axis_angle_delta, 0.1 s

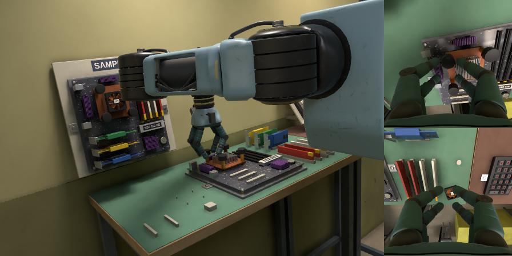R 385 -326 126, 0 0 -100, 0 -100 0, 16, tips 19 -16 131, 19 16 131, -19 16 131, -19 -17 131. L 495 67 73, 0 0 -100, -17 -98 0, 29, tips 19 23 131, 19 -23 131, -19 -22 131, -19 22 131. Base. Camera -227 592 350, 82 -54 -22, -57 -82 -11

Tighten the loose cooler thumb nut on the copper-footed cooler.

right position: 0.0 0.0 0.0; thumb: 0.0 0.0 0.0; index: 0.0 0.1 0.0; middle: 0.0 0.0 0.0; ring: 0.0 0.1 0.0
left position: 0.2 -1.3 -0.1; rotation: 0.00 0.00 1.00 41.5; gripper: 2.9; thumb: 0.0 0.0 0.0; index: 0.0 0.0 0.0; middle: 0.0 0.0 0.0; ring: 0.0 0.0 0.0
base: 0.0 0.0 0.0
